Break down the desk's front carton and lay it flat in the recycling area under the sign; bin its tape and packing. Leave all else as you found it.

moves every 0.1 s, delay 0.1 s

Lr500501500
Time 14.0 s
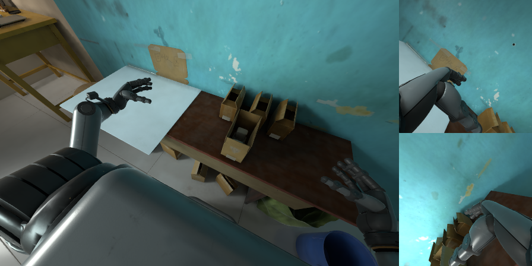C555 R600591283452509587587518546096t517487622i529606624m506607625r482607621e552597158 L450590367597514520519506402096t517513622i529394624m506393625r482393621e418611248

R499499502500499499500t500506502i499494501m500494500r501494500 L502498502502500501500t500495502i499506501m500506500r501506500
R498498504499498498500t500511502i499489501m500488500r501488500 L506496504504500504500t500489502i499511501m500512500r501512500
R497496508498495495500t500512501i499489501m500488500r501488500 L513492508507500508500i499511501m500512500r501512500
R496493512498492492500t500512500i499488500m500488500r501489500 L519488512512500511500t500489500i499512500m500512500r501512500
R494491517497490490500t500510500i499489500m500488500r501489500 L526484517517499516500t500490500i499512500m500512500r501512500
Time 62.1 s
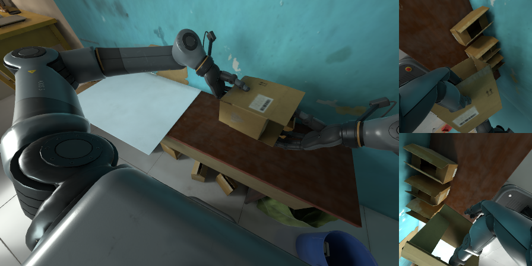C555 R571584321424514563511599492096t517487622i529605624m506607625r482607621e629553208 L540572344590502457496401488000t517459623i524446624m506447625r487449621e414544325

R496514501498504498500
R495513501498505498500
R494512502498506498500
R494511503498506498500
R494512504497506498500
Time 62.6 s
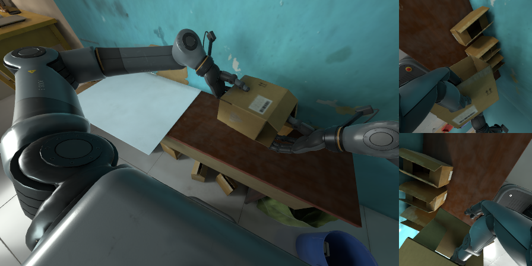C555 R569591323431519570514598487096t517487622i529605624m506607625r482607621e629554211 L540572344590502457496401488000t517459623i524446624m506447625r487449621e414544325

R492514506495508496500
R491514509493510494500
R492509512492511495500
R496503513493512496500
R502501513496510497500e499499521
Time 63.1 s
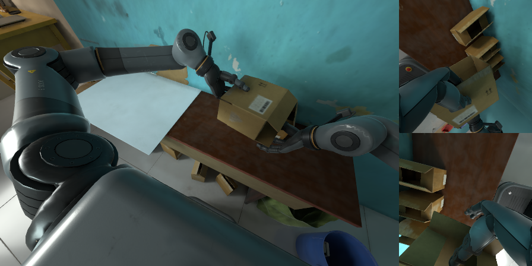C555 R565598327444531577518595475096t517487622i529605624m506607625r482607621e630556221 L540572343590502457496401488000t517459623i524446624m506447625r487449621e414544325

R508500513499508499500e499497513
R512500507e500498501
R514500500
R517498497
R517497496
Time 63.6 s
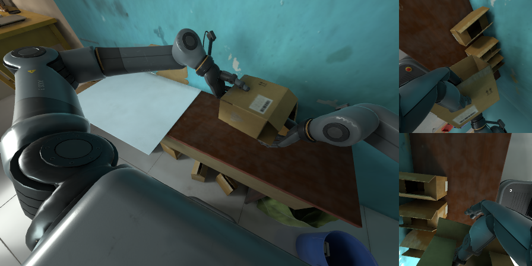C555 R570598332454534582517594470096t517487622i529605624m506607625r482607621e630554224 L540572344590502457496401488000t517459623i524446624m506447625r487449621e414544325

R519494499500501500500
R520491503500502500500t501500500
R519491506500500500500
R518492509500498500500
R517493510500497500500t501499500
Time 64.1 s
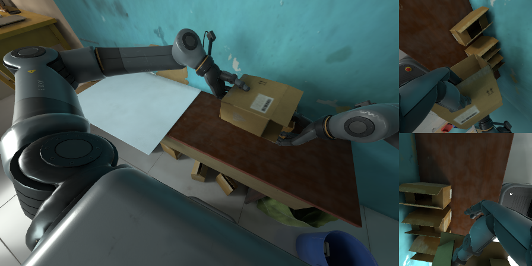C555 R581594333455535582517594470096t517488622i529605624m506607625r482607621e630552221 L540572344590502457496401488000t517459623i524446624m506447625r487448621e414544325

R515494510500497500500
R510496506500498500500
hold
Lm500509495
R499500500
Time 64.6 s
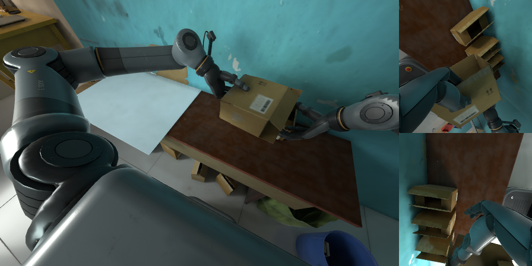C555 R586592336452535580518594470096t517487622i529605624m506607625r482607621e630553222 L540572344590502457496401488000t517459623i524446624m506447625r487448621e414544325

R498501499500499500500
R493504496500492500500
R488507492500485500500
R486509490500482500500
R485509490500482500500
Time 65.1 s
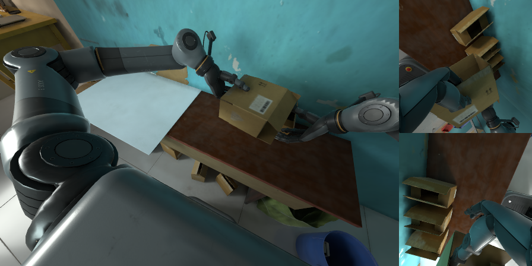C555 R582594334440535572522594474096t517487622i529605624m506607625r482607621e630554222 L540572343590502457496401488000t517459623i524446624m506447625r487449621e414544325

R482506492500484500500
R479504494500485499500
R478503495501486499500
R478502495500486500500
R478503494500486500500
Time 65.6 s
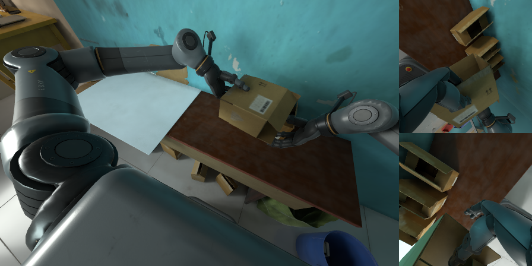C555 R571597329422535552530594482096t517487622i529605624m506607625r482607621e629558224 L540572343590502457496401488000t517459623i524446624m506447625r487449621e414544325

R479503494500486500500t499500500
R481501492500485500500
R485500490500484500500
R492500487500487500500
R499500485500493500500
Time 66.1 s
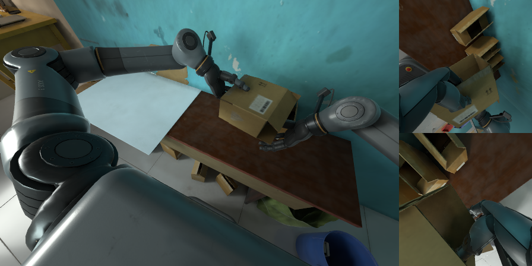C555 R561598324411535529534593491096t517487622i529605624m506607625r482607621e628562230 L540572343590502457496401488000t517459623i524446624m506447624r487449621e414544325

R504499483500497500500
R505498481
R503496479500502500500
R501494477500504500500
R497494478500506500500 Lr500501500
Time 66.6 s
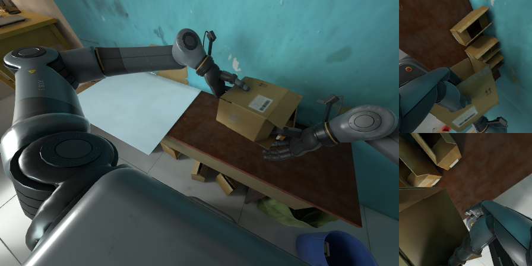C555 R562597313411536527535593492096t517487622i529605624m506607625r482607621e629559221 L540572343590502457496401488000t517459623i524445624m506448624r487450620e414544325

R494495480500507500500
R492496481500508501500
R495497482500508501500
R509501486500511500500
R525505491500515500500
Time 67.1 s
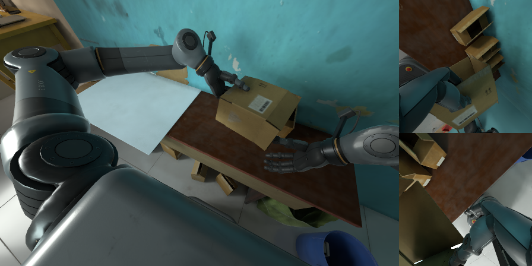C555 R562596303417536542533593486096t517487622i529605624m506607625r482607621e629548205 L540572344590502457496401488000t517459623i524446624m506448624r487449621e414544325

R536505494499517499500
R538501494498516498500
R524500496498510498500
R508500499
hold
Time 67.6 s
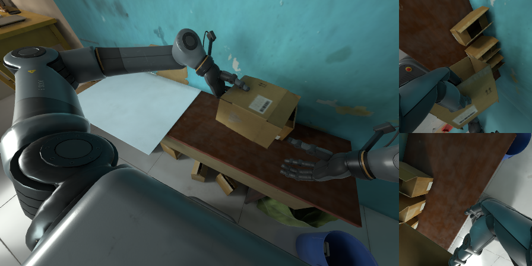C555 R576597301428538558530592477096t517487622i529605624m506607625r482607621e625535196 L540572344590502457496401488000t517459623i524446624m506448624r487449621e414544325

hold
L495500502500498500500
L488500506500495500500
L479501511500491500500
L471502514500488500500
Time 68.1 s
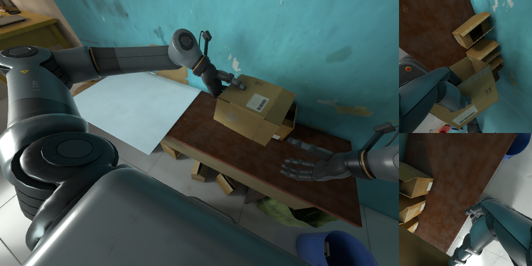C555 R576597301428538558531592477096t517487622i529605624m506607625r482607621e625535196 L536572346592502462497401488000t517459623i524446624m506448624r487449621e412543323

L463502518500486500500
L458503521500484500500
L457503522500482499500
L457503521500482500500
L458503521500482500500
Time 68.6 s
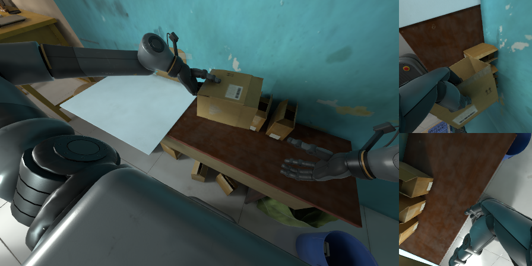C555 R576597301428538558531592477096t517487622i529605624m506607625r482607621e625535196 L515574357600502491501401488000t517459623i524446624m506447624r487449621e399532306

L458503522500482500500
L458503522500482500500
L458503522500482500500
L458503522500482500500
L459503522500482500500
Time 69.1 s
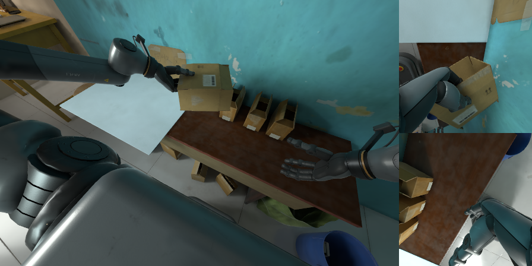C555 R576597301428538558531592477096t517487622i529605624m506607625r482607621e625536196 L492575370597502525505401489000t517459623i524446624m506447624r487449621e397517290

L460505522500482499500
L462509523500482499500
L465514524500481500500
L467518524500481500500
L469522524500482500500
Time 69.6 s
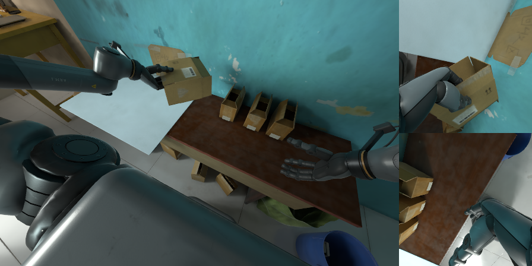C555 R576597301428538558531592477096t517487622i529605624m506607625r482607621e625535196 L470581384582502557509401491000t517459623i524446624m506447624r487449621e396515284

L471524525500482500500
L474524524500482500500
L477523522500484500500
L477523522500484500500
L475525524500483500500e504512521
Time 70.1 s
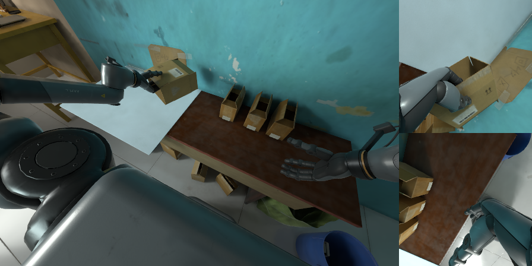C555 R576597301428538558531592477096t517487622i529605624m506607625r482607621e625535196 L455593398560502580511401494000t517459623i524446624m506447624r487449621e392526288

L474526525500482500500
L474527525500483500500
L478526524500485499500
L483526523500487499500e515504530
L489524519500490500500e513509525
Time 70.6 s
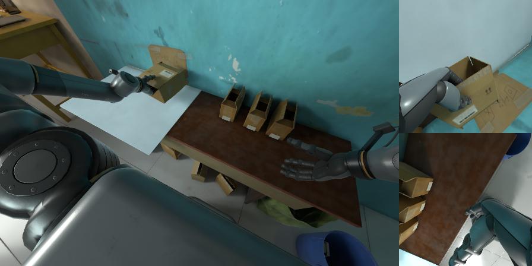C555 R576597301428538558531592477096t517487622i529605624m506607625r482607621e625536196 L440607411534502594513401497000t517459623i524446624m506447624r487449621e397529302

L494523514499494500500e511511520
L498514512500496499500
L498510507
L499505503
hold
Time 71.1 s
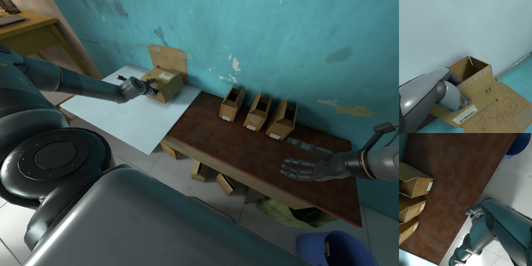C555 R576597301428538558531592477096t517487622i529605624m506607625r482607621e625535196 L437616418525502597512401498000t517459623i524446624m506447624r487449621e403533312

hold
hold
L500501500500499500500t504473487i499516492r500503499
L500504500
L501505500
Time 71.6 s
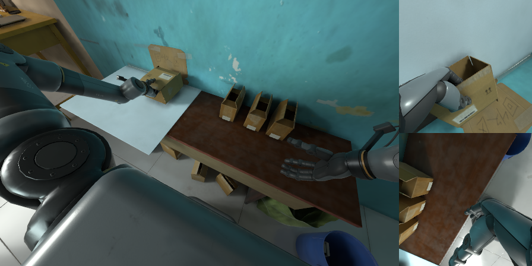C555 R576597301428538558531592477096t517487622i529605624m506607625r482607621e625535196 L437617418524502597512401499000t517459623i524446624m506447624r487449621e403533313

L500506500
L500505500
L500505500
L500505499
L500506499
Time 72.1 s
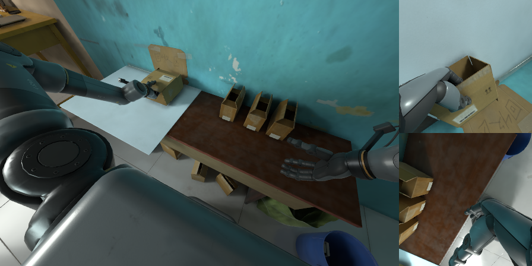C555 R576597301428538558531592477096t517487622i529605624m506607625r482607621e625535196 L437620418524502597513401499000t517459623i524446624m506447624r487449621e404535314

L500506500
L500505500
L500505500
L500506500499500501500
L500506500
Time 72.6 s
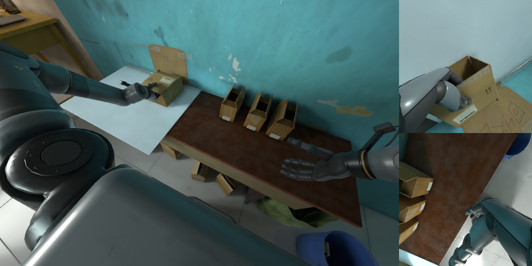C555 R576597301428538558531592477096t517487622i529605624m506607625r482607621e625535196 L437623418524502597513401499000t517460623i524446624m506448624r487449621e405536315

L500500500500500500500
hold
L500500500
L500500499
hold
hold
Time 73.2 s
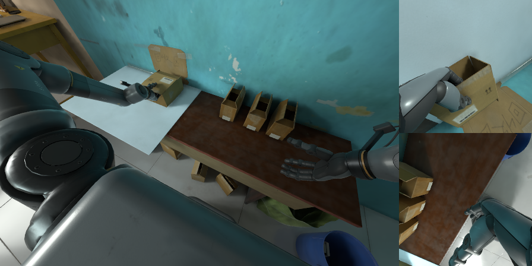C555 R576597301428538558531592477096t517487622i529605624m506607625r482607621e625535196 L437623418524502597513401499000t517460623i524446624m506448624r487450621e405536315

L497500501
L494501503
L490502505
L489503506
L488504506
L489505506
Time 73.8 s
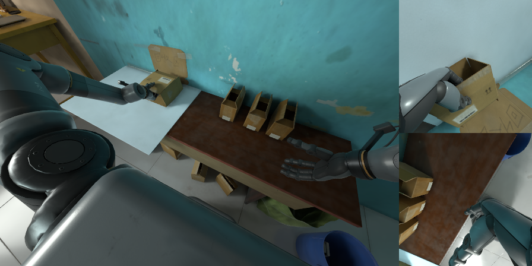C555 R576597301428538558531592477096t517487622i529605624m506607625r482607621e625535196 L434624420524502597513401499000t517460623i524446624m506448624r487450621e404538315

L491504505
L493503503t503479491i499512495m500506496
Lt501493498i500504499m500502499r500501500
L500500500t500501500i500499500m500499500r500499500
L503499499t500501500i500499500m500499500r500499500
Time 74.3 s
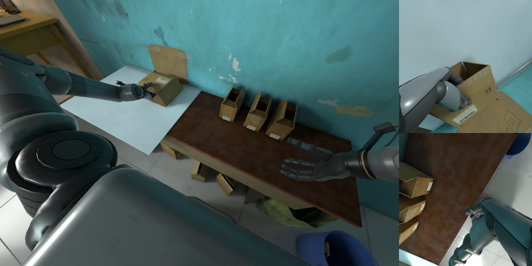C555 R576597301428538558531592477096t517487622i529605624m506607625r482607621e625535196 L429625422524502597513401499000t517460623i524445624m506447624r487449621e404540315

L504498498t500501500i500498500m500498500r500498500
L504498498t500501500i500498500m500498500r500497500
L505497498t500505500i501494500m500493500r499493500
L505498497t500512499i501490500m500489500r499491499
L505497496i501492500
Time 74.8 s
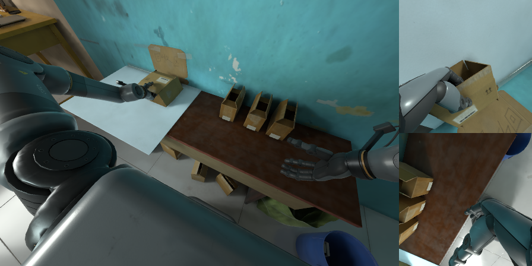C555 R576597301428538558531592477096t517487622i529605624m506607625r482607621e625535196 L431625421524502597513401499004t517464624i525442624m506444624r487446621e404539315

L500498492t500506500r499491500
L495499488
L489501479
L485500473
L483499469500500500500
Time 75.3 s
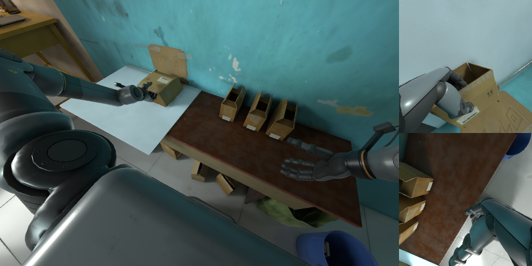C555 R576597301428538558531592477096t517487622i529605624m506607625r482607621e625535196 L429624413524502597513401499022t517473624i525434624m506434624r486434621e400536309

L483499469
L485499471498500500500
L489496475496499500500
L495492484494498500500
L501488492491498499500
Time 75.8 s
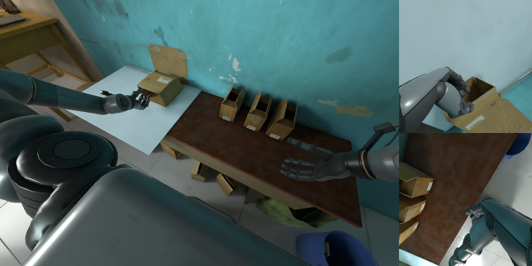C555 R576597301428538558531592477096t517487622i529605624m506607625r482607621e625535196 L422623398523507597513401504022t517473624i525434624m506434624r486434621e395530298

L504485497491498499500
L505486499491498499500
L504488499491497499500
L503490499491497499500
L503489499491497500500
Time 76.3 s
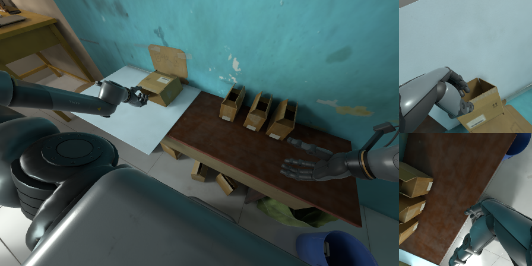C555 R576597301428538558531592477096t517487622i529605624m506607625r482607621e625535196 L424617397520521596510402519022t517473624i525434624m506434624r486434621e394526293

L505487498489497500500
L506487497488497499500
L506489498489498499500
L505491499491498499500
L503495500
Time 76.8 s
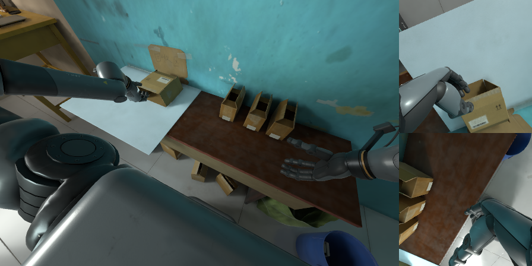C555 R576597301428538558531592477096t517487622i529605624m506607625r482607621e625535196 L426611396516539591508408538022t517473624i525434624m506434624r486433621e395523292

L501498500
hold
hold
L504500509
L508500519
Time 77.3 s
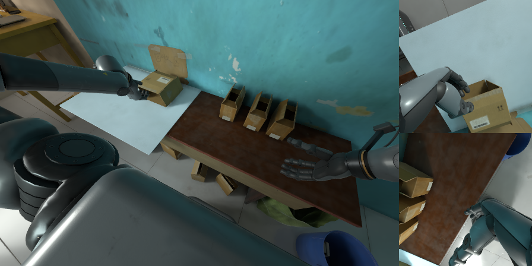C555 R576597301428538558531592477096t517487622i529605624m506607625r482607621e625535196 L428610397515542589507409542022t517473624i525434624m506434624r486433621e395523293

L513500529
L517500536
L519500539
L519499540500499500500
L518500539
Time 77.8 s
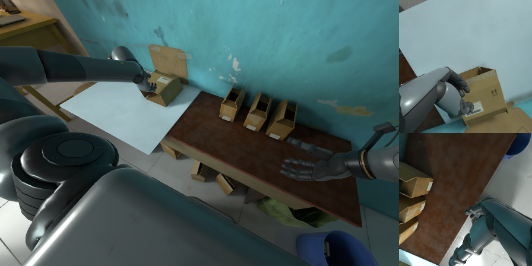C555 R576597301428538558531592477096t517487622i529605624m506607625r482607621e625535196 L435610414515543589507409542022t517473624i525434624m506434624r486433621e399531305

L518500539
L517501536
L514502531
L507507520
L500511510
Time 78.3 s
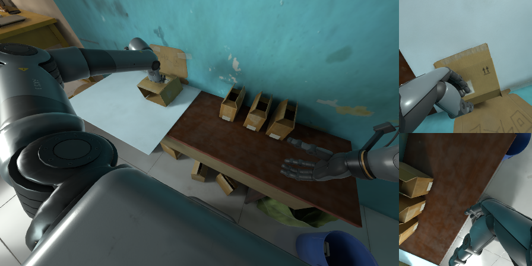C555 R576597301428538558531592477096t517487622i529605624m506607625r482607621e625535196 L444611433515543589507410542022t517473624i525434624m506434624r486433621e410541321

L493512506
L488513506
L484514507500500499500
L483517509
L483519509m500497501
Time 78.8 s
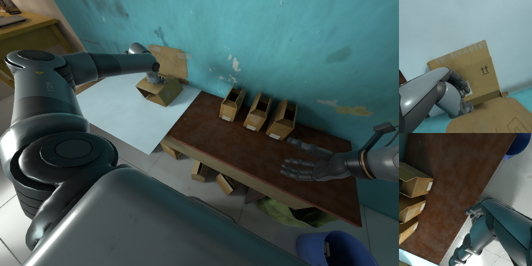C555 R576597301428538558531592477096t517487622i529605624m506607625r482607621e625535196 L437618438515542589507409542022t517473624i525434624m506436624r486433621e413547325

L484520508m500497501
L485521507
L488522506m500498500
L491524504
L493523503
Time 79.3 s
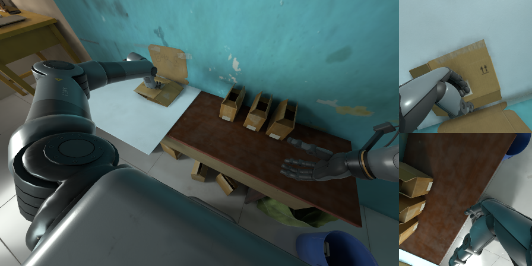C555 R576597301428538558531592477096t517487622i529605624m506607625r482607621e625535196 L430629441515542589506409542023t517473624i525434624m506433625r486433621e416553327

L495519502
L498514501
L500508500
L500504500m500499500
L500504500
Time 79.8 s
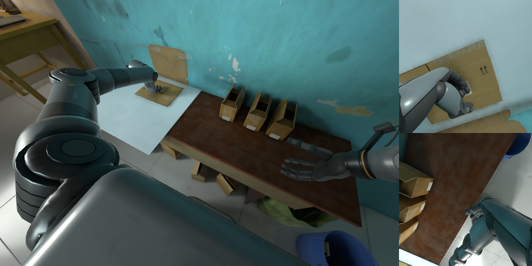C554 R576597301428538558531592477096t517487622i529605624m506607625r482607621e625535196 L429636442515542589506409542022t517473624i525434624m506435624r486433621e420558329

hold
hold
hold
hold
Lm500496501
hold
hold
Lm500496501
hold
Lm500495501
hold
hold
Lm500496500
Lm500496500
hold
hold
hold
hold
hold
Lm500495501
hold
hold
Lm500495500
hold
hold
hold
Lm500495501
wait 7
Lm500496501
hold
hold
L500499499e499493501
L500491499e496490500
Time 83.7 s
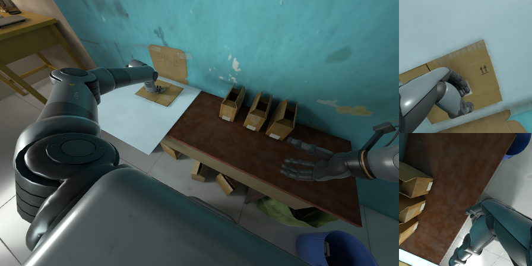C554 R576597301428538558531592477096t517487622i529605624m506607625r482607621e625535196 L429636442515543589506409542023t517473624i525434624m506433625r486433621e420558329

L499479500
L499469500m500502500
L501464497500499500500m500504499
L502463492498498500500t500503500i500496500m500500499r500497500
L503464483496496500500t500509500i501491500m500493499r499491500
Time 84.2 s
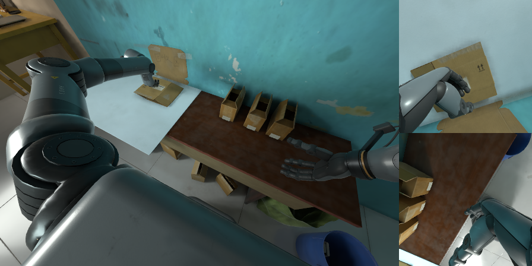C555 R576597301428538558531592477096t517487622i529605624m506607625r482607621e625536196 L429622441514543589506410543023t517473624i525434624m506433625r486433621e416551326

L505465474495494500500t500513500i501487500m500487500r499487500
L507467466493492500500t500511500
L507468462492491500500
L507468461492491500500
L507469461491491500500
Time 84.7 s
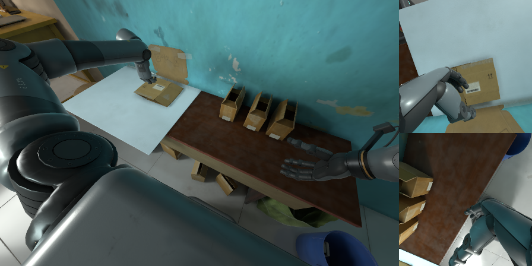C555 R576597301428538558531592477096t517487622i529605624m506607625r482607621e625536196 L432604424502553585500415553049t517486624i527421624m506420625r484420621e406538317

L507470462491491500500
L506472465492491500500
L505479473494493500500
L503487483496496500500
L502494492
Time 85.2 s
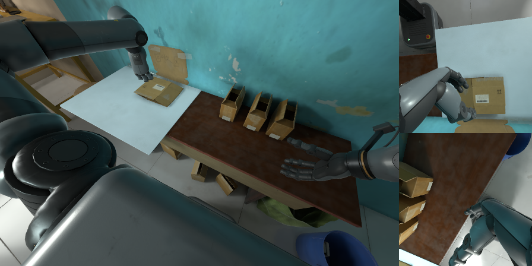C555 R576597301428538558531592477096t517487622i529605624m506607625r482607621e625536196 L434590406490563577492422563050t517486624i527420624m506420625r484420621e401529309

L500498498499499500500
L500500500
hold
hold
hold
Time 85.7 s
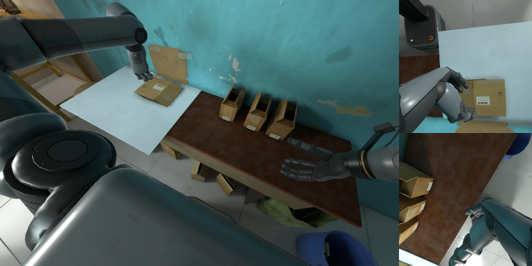C555 R576597301428538558531592477096t517487622i529605624m506607625r482607621e625536196 L434589405489564576491423563050t517486624i527420624m506420625r484420621e401528308

hold
hold
hold
hold
hold
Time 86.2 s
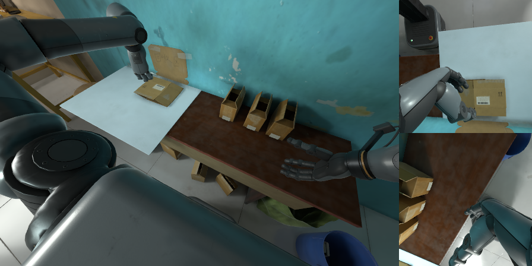C555 R576597301428538558531592477096t517487622i529605624m506607625r482607621e625536196 L434589405489564576491423564050t517486624i527420624m506420625r484420621e401528308

done
